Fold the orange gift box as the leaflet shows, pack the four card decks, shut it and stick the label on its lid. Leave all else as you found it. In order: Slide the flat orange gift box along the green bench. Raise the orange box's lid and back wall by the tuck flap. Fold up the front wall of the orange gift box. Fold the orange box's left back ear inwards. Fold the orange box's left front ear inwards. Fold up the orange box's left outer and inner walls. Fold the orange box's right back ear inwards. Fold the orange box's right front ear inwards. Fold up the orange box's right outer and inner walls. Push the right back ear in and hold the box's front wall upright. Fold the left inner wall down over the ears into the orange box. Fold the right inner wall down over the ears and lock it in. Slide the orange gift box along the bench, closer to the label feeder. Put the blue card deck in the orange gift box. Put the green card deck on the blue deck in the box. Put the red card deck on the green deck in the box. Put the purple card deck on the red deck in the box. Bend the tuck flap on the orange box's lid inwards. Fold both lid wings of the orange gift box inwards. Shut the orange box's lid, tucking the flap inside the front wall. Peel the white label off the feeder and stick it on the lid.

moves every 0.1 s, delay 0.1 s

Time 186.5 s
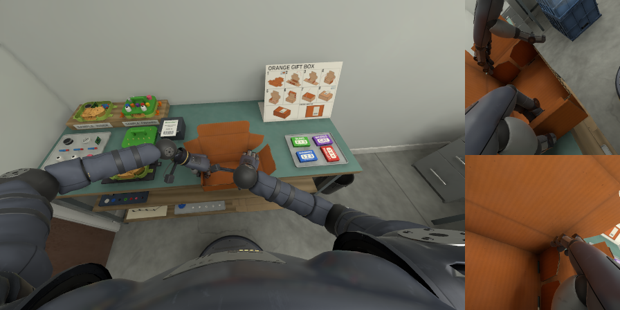C556 R514655336501600507522493597096t515466608i521628609m504628610r488628606l470622587e582626280 L469660334498600504400498494005t518464625i523444625m506445624r490457553l478458551e388585287 E494556

L498501499t498489497m500501500
R499508500495502501500 L498500500497499500500t498490497i499503499r500500502
R498508500495505501500 L499500500t499492498
R498509501495506501500 Lm500503498
R497509501495506501500m500490505
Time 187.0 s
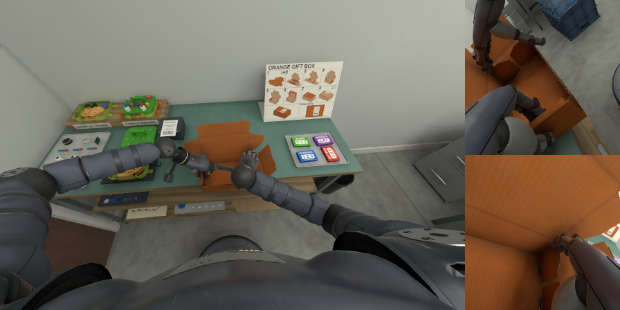C556 R513654337501600507527493596096t515466608i521628609m503627610r488628606l470622587e579626280 L469660333496600501400497493006t517463625i523442625m506443625r490456555l478458551e388584287 E494556

R497509501496506501500t501500500 Lr500501502l500500501
R498509501496505501500
R499508500495503501500m500491505
hold
Rt503501501
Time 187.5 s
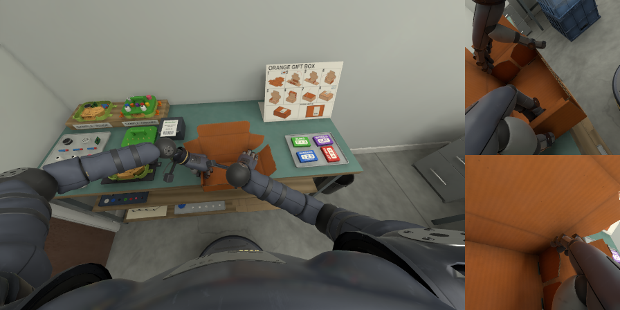C556 R512654337502600506533493594096t513465608i521628609m504627610r488628606l470622587e576627281 L469660333497600501400497493006t516463625i523442625m506442625r490457556l478458552e388584287 E494556

R500509500t504501501m499492506 Lt501493498
R500509500496501501500
R499509501496503501500t504501501
R498509502496504501500t504501501m500492505
R498509502496505501500
R498509502495505502500m500493504 Lt502493498
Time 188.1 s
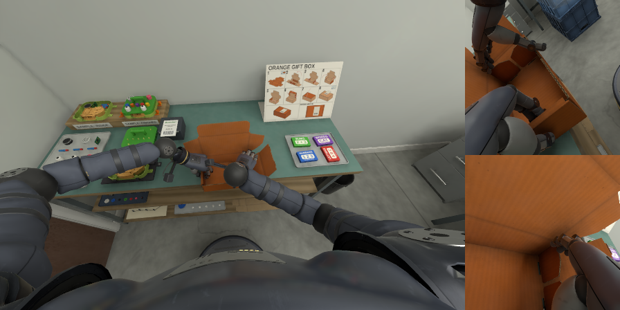C556 R511654338503600507538493592096t514465608i521628609m504627611r488628606l470622587e573628281 L469660333497600501400497493006t517463625i523442625m506442625r490457556l478458552e388584287 E494556

Rt505502501 Lm500504498
hold
R501509501496501501500
Rt505503502m500494504
R500509501 Lt502492497i499506498m499505497
Rt506503503 L499504500499500499500t502488496i499507498m499507497
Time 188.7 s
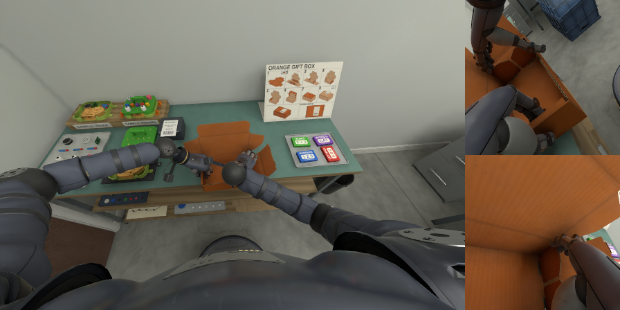C556 R511654338502600506539494592096t514465607i521628609m504627610r488628606l470622587e572628281 L469660333497600501400497493006t517463625i523442625m506443625r490457556l478458552e388584287 E494556

L499507500499500498500r500500501
L499510500i499507497r500500501l501500499
Rm500494504 L499513500t502487495r500500501
L498515500i499506498
L498517500t499485495i499504499m500503499
